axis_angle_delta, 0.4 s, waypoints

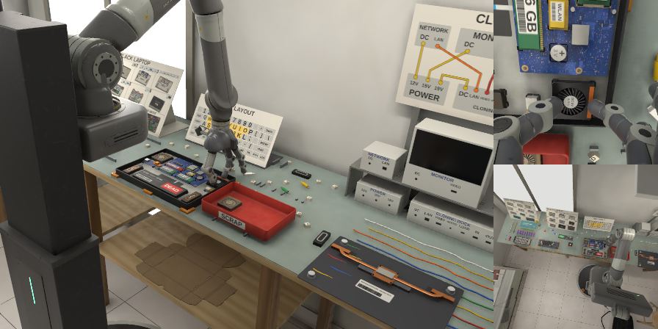R 506 -35 42, 1 0 -100, 100 -4 1, 32, tips 0 -30 176, 30 100 174, 0 26 179, -30 96 175. Base. Camera -566 -876 768, 74 50 -45, 59 -81 6

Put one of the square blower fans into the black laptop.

position: 0.0 0.0 0.0; gripper: 4.2; thumb: 0.0 -0.4 0.0; index: 0.0 2.5 -1.7; middle: 0.0 0.6 0.0; ring: 0.0 2.8 -1.8
base: 0.0 0.0 0.0
